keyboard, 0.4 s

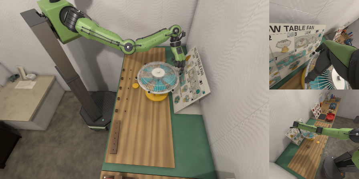R 240 656 690, -10 99 4, 39 7 -92, 72, tips 15 -12 123, 16 106 124, 6 44 74, -10 40 66. Base. Camera 887, -5 79 61, 100 7 0

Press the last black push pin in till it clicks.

> a1 f1 w3 x1
